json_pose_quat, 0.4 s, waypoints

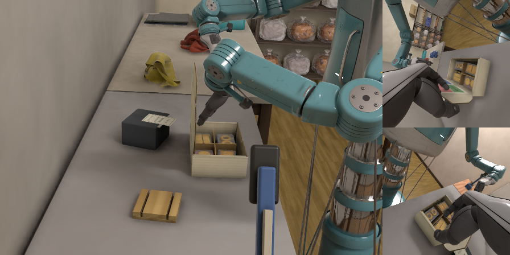R 433 -168 184, -1 10 -100, -28 95 10, 22, tips 15 21 124, 16 72 125, 6 44 73. L 476 160 199, 40 -21 -89, 40 91 -4, 25, tips 15 -17 125, 15 -72 126, 6 -43 74. Base. Camera 529 1217 641, -1 -91 -41, -100 -1 5
{"right": {"position": [0.433, -0.168, 0.184], "rotation": [0.000, 0.144, -0.988, -0.048], "gripper": 0.022, "thumb": [0.015, 0.021, 0.124], "index": [0.016, 0.072, 0.125], "middle": [0.006, 0.044, 0.073]}, "left": {"position": [0.476, 0.160, 0.199], "rotation": [0.222, 0.196, 0.953, -0.066], "gripper": 0.025, "thumb": [0.015, -0.017, 0.125], "index": [0.015, -0.072, 0.126], "middle": [0.006, -0.043, 0.074]}, "base": [0.000, 0.000, 0.000]}

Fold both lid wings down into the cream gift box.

{"right": {"position": [0.492, -0.186, 0.194], "rotation": [-0.139, 0.289, -0.943, -0.091], "gripper": 0.015, "thumb": [0.015, 0.022, 0.124], "index": [0.015, 0.069, 0.125], "middle": [0.005, 0.043, 0.074]}, "left": {"position": [0.501, 0.126, 0.213], "rotation": [0.256, 0.341, 0.899, -0.097], "gripper": 0.023, "thumb": [0.015, -0.019, 0.125], "index": [0.015, -0.071, 0.125], "middle": [0.006, -0.043, 0.075]}}
